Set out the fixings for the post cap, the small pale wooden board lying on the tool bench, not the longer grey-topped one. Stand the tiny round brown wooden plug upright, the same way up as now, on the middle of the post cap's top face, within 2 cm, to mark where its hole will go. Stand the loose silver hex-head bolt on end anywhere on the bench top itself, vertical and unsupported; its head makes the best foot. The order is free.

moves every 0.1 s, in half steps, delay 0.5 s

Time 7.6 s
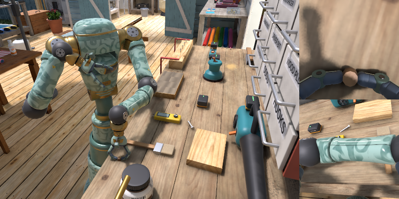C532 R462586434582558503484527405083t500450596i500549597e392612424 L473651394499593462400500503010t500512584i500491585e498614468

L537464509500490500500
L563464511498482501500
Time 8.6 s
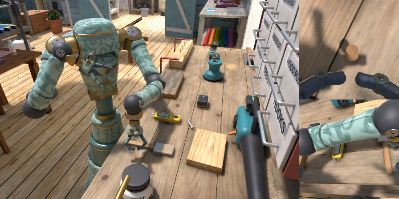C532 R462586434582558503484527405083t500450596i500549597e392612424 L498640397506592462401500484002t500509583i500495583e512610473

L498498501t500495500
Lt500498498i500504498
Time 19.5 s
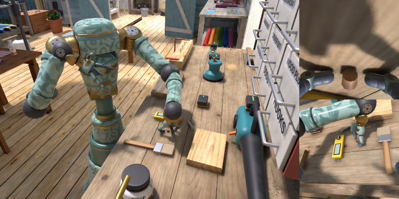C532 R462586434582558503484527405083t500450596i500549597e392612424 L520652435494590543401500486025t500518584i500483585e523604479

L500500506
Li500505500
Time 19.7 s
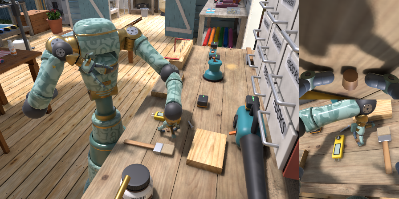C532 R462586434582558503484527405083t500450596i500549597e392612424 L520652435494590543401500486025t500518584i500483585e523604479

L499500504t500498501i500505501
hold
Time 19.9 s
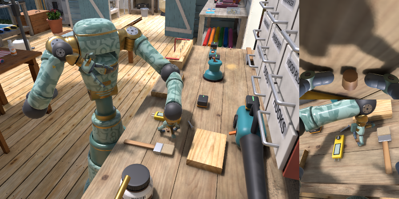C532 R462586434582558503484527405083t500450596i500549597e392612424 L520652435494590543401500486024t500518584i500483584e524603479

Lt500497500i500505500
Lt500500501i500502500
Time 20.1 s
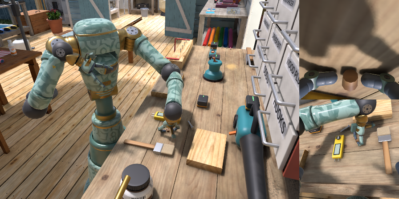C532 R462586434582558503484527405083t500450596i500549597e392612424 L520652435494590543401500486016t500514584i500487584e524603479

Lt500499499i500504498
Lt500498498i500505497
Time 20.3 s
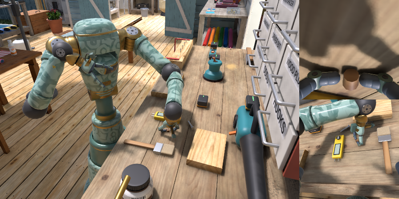C532 R462586434582558503484527405083t500450596i500549597e392612424 L520652435494590543401500486012t500513584i500490585e524603479

Lt500497498i500506497
L499490503t500497499i500505498
L501480502t500498500i500503499e507484496
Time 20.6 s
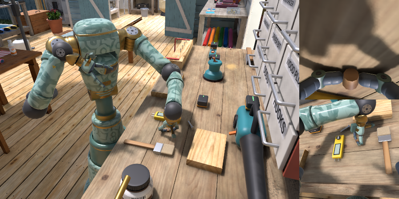C532 R462586434582558503484527405083t500450596i500549597e392612424 L520652435494590543401500486010t500512584i500491585e524603479

L504470499495498497500e513476500
L508466493490494495500e515470501
L512468492482490489500e520470508
L515474489474488485500e522478516
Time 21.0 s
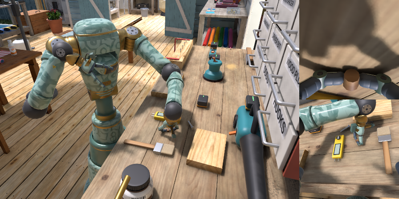C532 R462586434582558503484527405083t500450596i500549597e392612424 L520652435494590543401500486009t500512583i500492584e524603480

L520476485471486482500
L525476481471486482500
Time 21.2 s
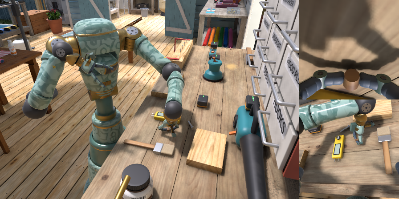C532 R462586434582558503484527405083t500450596i500549597e392612424 L520649435494590543401500486010t500512584i500492584e526600480

L528478478471486482500
L530480475471486482500
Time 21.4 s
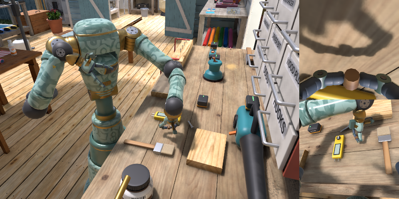C532 R462586434582558503484527405083t500450596i500549597e392612424 L522645434496593536402503481010t500512584i500492584e528597481

L532482475471486482500
L535484472470486480500
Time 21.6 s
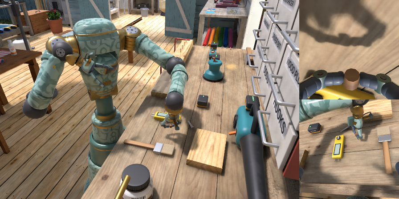C532 R462586434582558503484527405083t500450596i500549597e392612424 L524643432500596528403506477010t500512584i500492584e531595483

L537486471470484480500
L536488469471484482500
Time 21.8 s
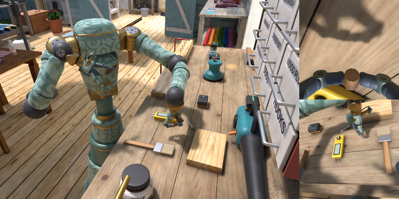C532 R462586434582558503484527405083t500450596i500549597e392612424 L528640429506599515405510470010t500512584i500492584e532594485

L536490469471486482500
L536492469471486482500
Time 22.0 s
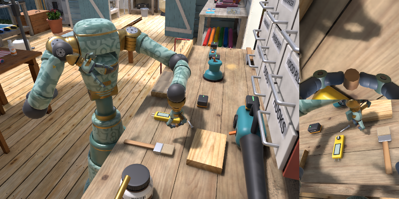C532 R462586434582558503484527405083t500450596i500549597e392612424 L530639426511599507407512465010t500512584i500492584e533593487

L537494471468486481500
L535498472468486481500
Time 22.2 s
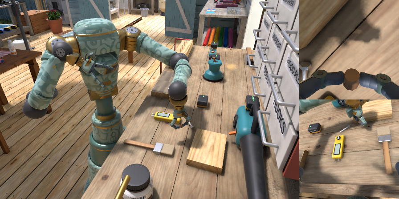C532 R462586434582558503484527405083t500450596i500549597e392612424 L534637422518598496410515458010t500512584i500492584e534593487

L531500473471486482500
L529500473471486482500
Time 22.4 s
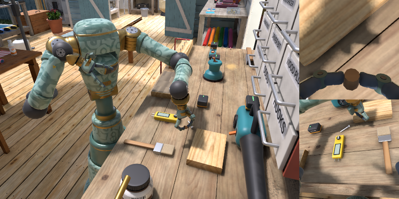C532 R462586434582558503484527405083t500450596i500549597e392612424 L540636418526595484415515450010t500512584i500492584e534593488

L526502477471486482500
L523506480471486482500
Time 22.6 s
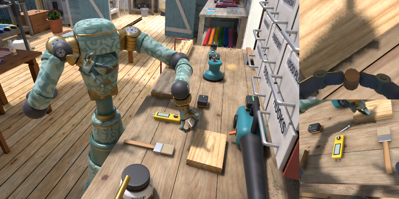C532 R462586434582558503484527405083t500450596i500549597e392612424 L544635414534591475419515443010t500512584i500492584e534594488

L520508485470486480500
L515510489471486482500
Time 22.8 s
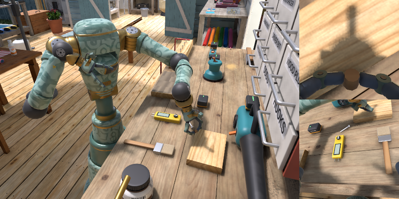C532 R462586434582558503484527405083t500450596i500549597e392612424 L547635411540586469422514439010t500512584i500492584e533595488

L509512491472486484500e482534496
L506512494476488485500e478538497
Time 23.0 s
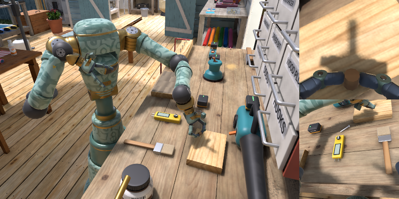C532 R462586434582558503484527405083t500450596i500549597e392612424 L550636408547580462426512433010t500512584i500492584e533597488

L504508499481492487500e480532498
L500504500487494492500e487520498
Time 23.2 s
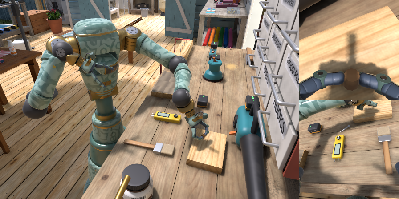C532 R462586434582558503484527405083t500450596i500549597e392612424 L554637405556569455432508427010t500512584i500492584e532599487

L499502503
hold
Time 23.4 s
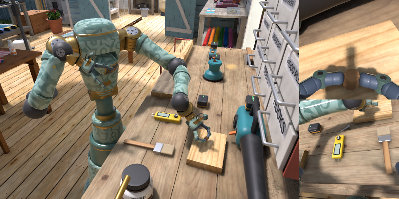C532 R462586434582558503484527405083t500450596i500549597e392612424 L555638404563561451436504423010t500512584i500492584e530602487

hold
L501508504
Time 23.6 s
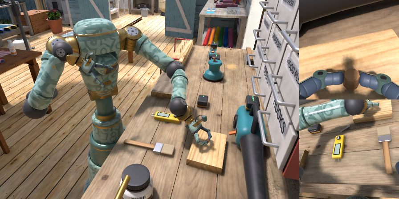C532 R462586434582558503484527405083t500450596i500549597e392612424 L556639403566556450439501421010t500512584i500492584e528606488

L502518506e489516497
L499516504e486518496
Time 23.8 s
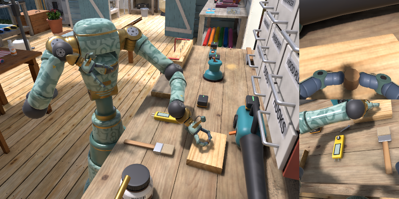C532 R462586434582558503484527405083t500450596i500549597e392612424 L556640403568552449440500420010t500512584i500492584e528607488

L499510503e488512496
L499504503
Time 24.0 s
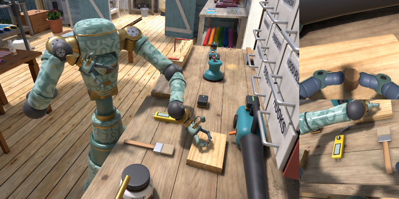C532 R462586434582558503484527405083t500450596i500549597e392612424 L556640403568552449440500420010t500512584i500492584e528607488

L499500503
hold
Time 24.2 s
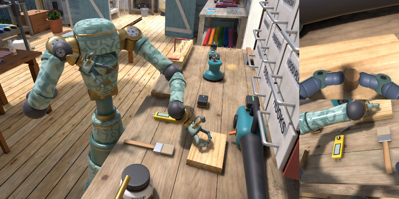C532 R462586434582558503484527405083t500450596i500549597e392612424 L556641403568552449440500420010t500512584i500492584e527609488

hold
Lt500499499i500501500
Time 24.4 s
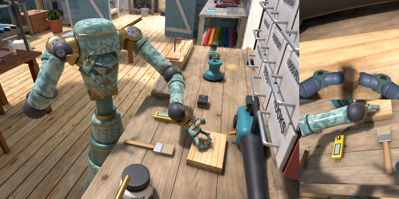C532 R462586434582558503484527405083t500450596i500549597e392612424 L556643403568552449440500420010t500512584i500492584e526610488

Lt500499500i500501500
Lt500502500i500498500
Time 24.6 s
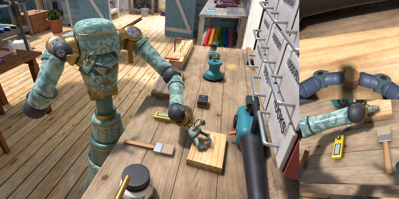C532 R462586434582558503484527405083t500450596i500549597e392612424 L556643403568552449440500420010t500512584i500492584e526610488

Lt500505500i500496500
Lt500506500i500493500
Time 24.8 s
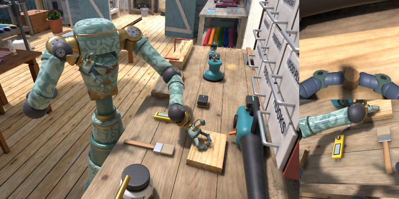C532 R462586434582558503484527405083t500450596i500549597e392612424 L556643403568552449440500420010t500512584i500492584e526610488

Lt500504500
Lt500501500
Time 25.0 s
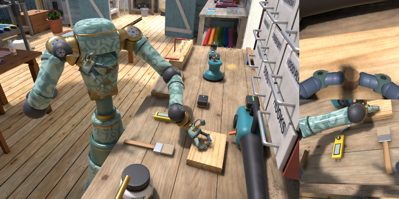C532 R462586434582558503484527405083t500450596i500549597e392612424 L556643403568552449440500420010t500512584i500491585e526610488

Lt500499500
hold
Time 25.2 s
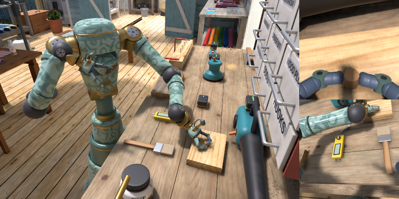C532 R462586434582558503484527405083t500450596i500549597e392612424 L556643403568552449440500420012t500513584i500490585e526610488

hold
hold
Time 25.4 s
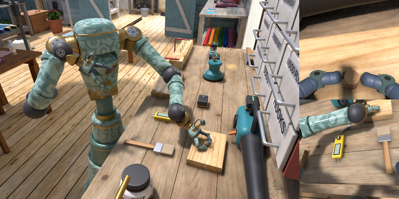C532 R462586434582558503484527405083t500450596i500549597e392612424 L556643403568552449440500420021t500518584i500486585e526610488

hold
L491484509e500506506
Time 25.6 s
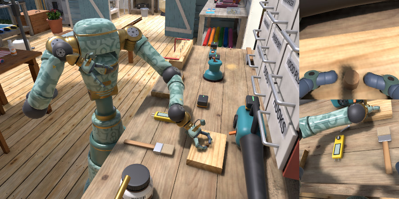C532 R462586434582558503484527405083t500450596i500549597e392612424 L556643403568552449440500420022t500517584i500484585e526610488

L481468519503504501500e505510522
L478464535505514503500e515512544
L475466552506526504500e522514566
L473474578508532506500e528508592
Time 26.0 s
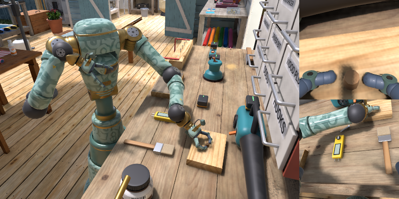C532 R462586434582558503484527405083t500450596i500549597e392612424 L556643403568552449440500420022t500517584i500484585e526610488

L473482595508532506500e535488606
L473494604508532506500
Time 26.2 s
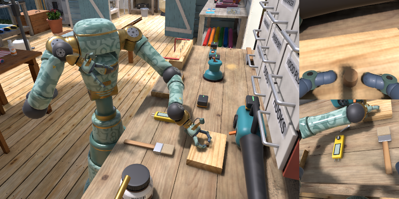C532 R462586434582558503484527405083t500450596i500549597e392612424 L554640405568553448439500421022t500517584i500484585e526611491

L476504605509534508500
L478514600511534507500
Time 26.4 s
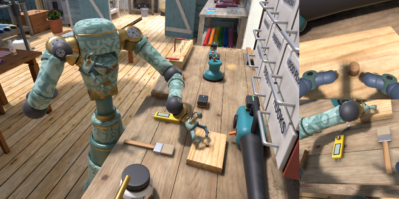C532 R462586434582558503484527405083t500450596i500549597e392612424 L551636412559556442430501429022t500517584i500484585e529613498

L483522590510534505500
L489526563508532506500
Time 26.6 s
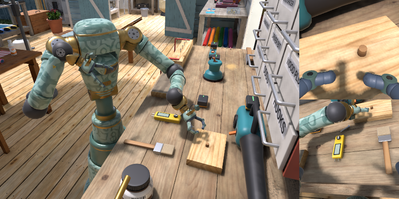C532 R462586434582558503484527405083t500450596i500549597e392612424 L549635421553558438424502436022t500517584i500484585e533612510

L495528535508528506500
L501522515506522504500
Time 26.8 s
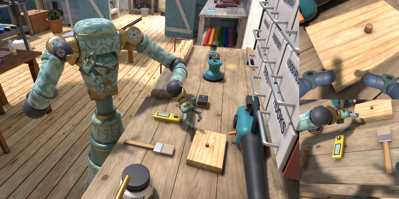C532 R462586434582558503484527405083t500450596i500549597e392612424 L546635432543562434416502446022t500517584i500484585e537607523

L501514502503514503500
L499506498503506501500
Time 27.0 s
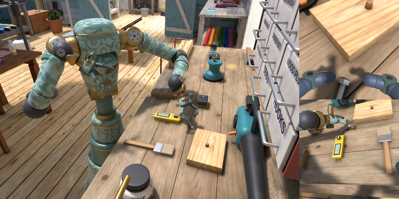C532 R463586434582558503484527405083t500450596i500549597e392612424 L545638442534565432410502457022t500517584i500484585e539600533

hold
L498498501
